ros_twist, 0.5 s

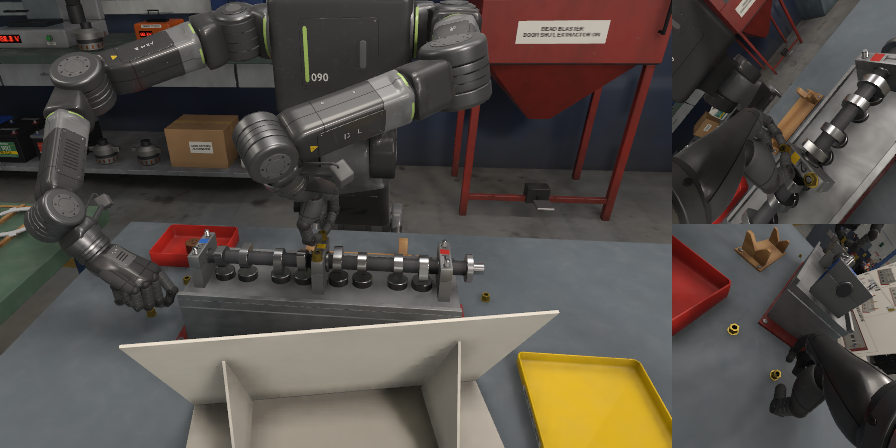R 451 -312 20, 0 1 -100, 0 100 1, 23, tips 16 21 106, 17 73 108, 7 43 74, -10 40 66, -22 39 59. L 414 5 161, 0 1 -100, 94 -33 0, 4, tips 17 -32 107, 18 -58 108, 6 -45 63, -10 -43 56, -22 -42 50. Base. Camera 1079 128 582, -86 -13 -50, -13 99 -2

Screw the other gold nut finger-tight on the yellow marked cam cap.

right_twist: {linear: {x: 0.000, y: 0.001, z: 0.000}, angular: {x: 0.00, y: 0.00, z: 0.00}}
right_gripper: {position: 0.023}
right_thumb: {thumb_x: 0.000, thumb_y: 0.000, thumb_z: 0.000}
right_index: {index_x: 0.000, index_y: 0.000, index_z: 0.000}
right_middle: {middle_x: 0.000, middle_y: 0.000, middle_z: 0.000}
right_ring: {ring_x: 0.000, ring_y: 0.000, ring_z: 0.000}
right_little: {little_x: 0.000, little_y: 0.000, little_z: 0.000}
left_twist: {linear: {x: 0.007, y: 0.000, z: 0.000}, angular: {x: 0.00, y: 0.00, z: 2.04}}
left_gripper: {position: 0.011}
left_thumb: {thumb_x: -0.001, thumb_y: 0.004, thumb_z: -0.002}
left_index: {index_x: -0.001, index_y: -0.010, index_z: 0.000}
left_middle: {middle_x: 0.000, middle_y: 0.002, middle_z: 0.008}
left_ring: {ring_x: 0.000, ring_y: 0.004, ring_z: 0.006}
left_little: {little_x: -0.001, little_y: 0.004, little_z: 0.006}
cmd_vel: {linear: {x: 0.000, y: 0.000}, angular: {z: 0.000}}
